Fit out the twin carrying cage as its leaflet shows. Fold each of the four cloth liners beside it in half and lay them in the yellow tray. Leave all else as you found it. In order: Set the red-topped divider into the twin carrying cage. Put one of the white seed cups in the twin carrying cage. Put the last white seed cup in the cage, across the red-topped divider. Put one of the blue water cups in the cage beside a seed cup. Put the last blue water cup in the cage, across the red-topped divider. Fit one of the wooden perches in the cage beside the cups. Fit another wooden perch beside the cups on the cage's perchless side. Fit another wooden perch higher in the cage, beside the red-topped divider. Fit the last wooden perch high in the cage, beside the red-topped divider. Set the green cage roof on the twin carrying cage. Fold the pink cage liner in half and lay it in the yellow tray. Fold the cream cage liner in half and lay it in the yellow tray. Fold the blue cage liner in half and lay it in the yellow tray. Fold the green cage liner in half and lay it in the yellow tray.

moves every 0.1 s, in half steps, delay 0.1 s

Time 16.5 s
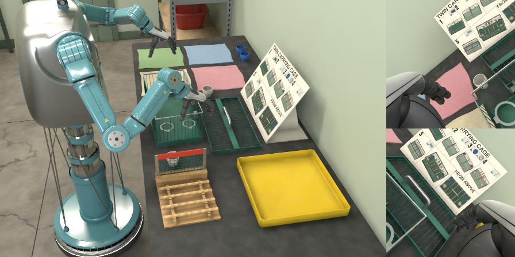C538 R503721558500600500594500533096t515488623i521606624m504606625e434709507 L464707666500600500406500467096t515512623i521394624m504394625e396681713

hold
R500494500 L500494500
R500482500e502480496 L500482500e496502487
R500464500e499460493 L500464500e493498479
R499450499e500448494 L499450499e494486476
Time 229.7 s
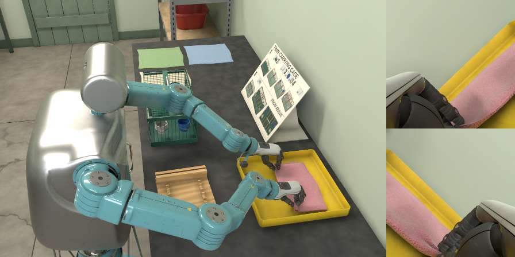C538 R588759478540591507590459517002t516535625i522551626m509552626e510705409 L581759525540591505409541489000t515468625i521452625m503455625e485706565

hold
hold
R500498500t503532485i497478489m496490494 L499498499t504467485i497519490m502507495
Rt500512495i499496497m496503498 L497496500t502485494i500497500m500491500
R497496500t499488500i500518500m498520500 L497496500t501508499i500478501m500477502
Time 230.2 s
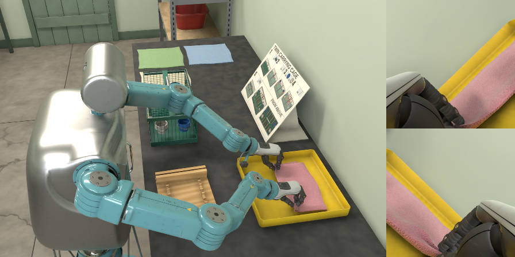C538 R588759478540591507590459517003t515535624i521553626m505553625e510705409 L581759525540591505409540489000t515467624i521451625m505452625e485706566

R494496500t500479500i500523500m499524500 L497496500t500518500i500470501m499467502
R494494500t500477500i499521499m500520500 L496496498t500523501i499476499m500475499
R494494500t500487500i499514499 L493494498t500513500i499486499m500488498
R493490498500500503500t500496500i500506499m500504500e503486494 L492490500t500504500i500496500m500498499
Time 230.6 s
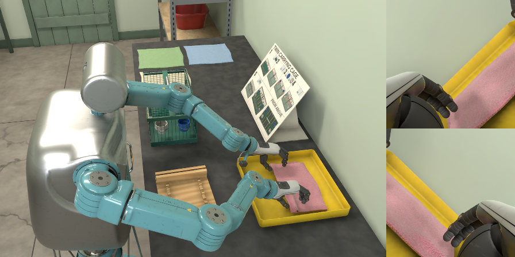C538 R587758478540591507590459517047t515515624i521576625m504577625e510705408 L580758525540591505409540489048t515485624i521423625m504421625e484706566

R490486498 L490486498500500503500i500499500
R489484500498500504500t500501500 L489484497498500504500
R487484498498500504500 L489482497498500504500
R484474498498500507500 L484474498498500507500
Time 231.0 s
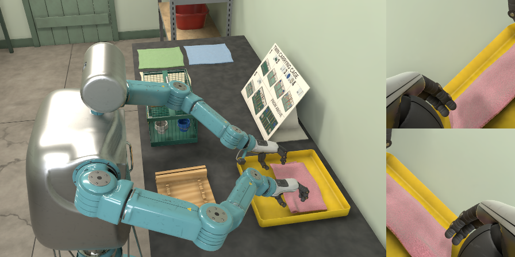C538 R585755477538592507591462517049t515515624i521579625m504579625e511702407 L578755524538592504408538489048t515485624i521422625m504421625e484704568

R480464497498500510500 L479464498500500511500
R477454497498500513500 L476454495500500514500e504460518
R473452495498500516500 L475450497498500516500e504456516
R473448495497500517500 L475450497498500516500e502460514
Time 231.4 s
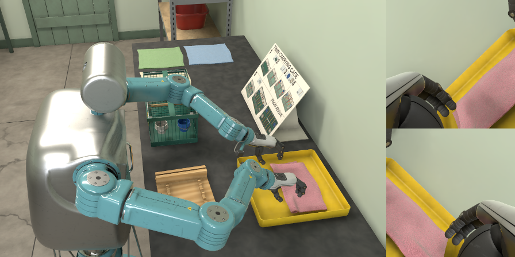C538 R580746476530595506594470518049t515515624i521579625m504579625e512696403 L572746524530595504405530489048t515485624i521422625m504421625e484697572

R475448497495500515500 L475450497498500516500e501464513
R479462498497500511500 L479462498498500513500e501472510
R486474500498500510500 L487472498500502508500
R493486498 L493486498
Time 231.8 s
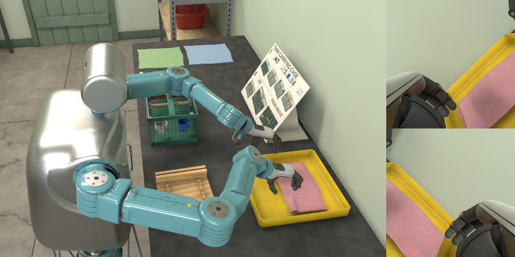C538 R575738476521598504596479518049t515515624i521579625m504579625e513690401 L568738523521598502403521489048t515485624i521422625m504421625e484691574

hold
hold
hold
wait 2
R500490500e494508500 L501490499e496512496
